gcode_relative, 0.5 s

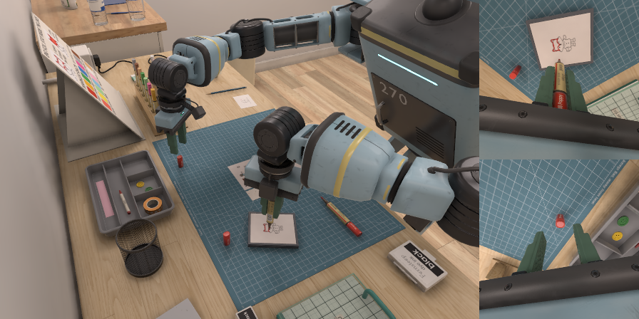R 653 -259 83, 0 0 -100, 71 70 0, 40. L 553 74 103, 0 0 -100, -63 77 0, 15. Base. Camera 829 465 652, -34 -68 -65, -90 44 1

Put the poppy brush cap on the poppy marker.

T1 G91 G1 X1.1 Y-0.1 Z-27.1 A-0.3 B-0.4 C-15.7 S40.3
T2 G91 G1 X0.2 Y0.5 Z21.3 A0.0 B0.0 C0.0 S0.0
